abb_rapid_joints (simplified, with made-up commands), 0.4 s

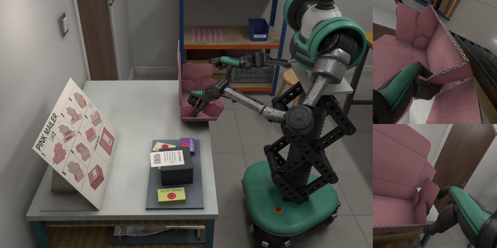R joints -14 13 -30 131 -53 -60 69, 432 -131 92, 61 -2 -79, 72 -40 56, 85, tips 15 -3 124, 24 97 125, 6 97 125, -10 40 66, -21 39 59. L joints 33 36 -40 99 52 -54 -53, 539 106 27, 47 10 -87, -19 98 1, 0, tips 13 -37 125, 23 -49 125, 7 -48 122, -10 -43 56, -22 -42 51. Torso joints 305. Base. Camera 575 1402 901, 0 -81 -58, -100 0 0
T_ROB_R: MoveAbsJ [-14.1,13.1,-29.7,131.1,-53.3,-59.8,68.7], v10, fine, tool0;
T_ROB_R: g_MoveTo 84.7;
T_ROB_R: Set_thumb [14.8,-2.9,124.1];
T_ROB_R: Set_index [24.1,96.8,125.3];
T_ROB_R: Set_middle [6.2,96.7,125.5];
T_ROB_R: Set_ring [-9.5,40.1,66.3];
T_ROB_R: Set_little [-21.1,38.8,59.1];
T_ROB_L: MoveAbsJ [32.6,35.6,-40.4,98.7,51.9,-53.7,-52.9], v10, fine, tool0;
T_ROB_L: g_MoveTo 0.0;
T_ROB_L: Set_thumb [12.7,-36.8,124.5];
T_ROB_L: Set_index [23.2,-48.8,125.2];
T_ROB_L: Set_middle [6.5,-48.4,121.6];
T_ROB_L: Set_ring [-10.0,-43.0,55.8];
T_ROB_L: Set_little [-21.8,-41.9,50.7];
Set_torso [305.3];
Set_base [0.0,0.0,0.0];

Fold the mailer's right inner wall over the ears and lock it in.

T_ROB_R: MoveAbsJ [-13.1,11.6,-32.2,129.4,-57.9,-62.1,71.0], v30, fine, tool0;
T_ROB_R: g_MoveTo 84.5;
T_ROB_R: Set_thumb [14.9,-2.7,124.1];
T_ROB_R: Set_index [24.4,96.9,125.3];
T_ROB_R: Set_middle [6.2,96.6,125.5];
T_ROB_R: Set_ring [-9.5,40.1,65.9];
T_ROB_R: Set_little [-20.9,38.8,59.1];
T_ROB_L: MoveAbsJ [31.5,35.3,-41.0,97.2,52.2,-51.6,-54.6], v30, fine, tool0;
T_ROB_L: Set_thumb [19.0,-75.5,104.6];
T_ROB_L: Set_index [17.4,-29.8,115.5];
T_ROB_L: Set_middle [4.4,-36.4,114.6];
T_ROB_L: Set_ring [-10.1,-43.2,55.7];
T_ROB_L: Set_little [-21.3,-41.5,51.0];
Set_base [-0.1,0.0,0.0];
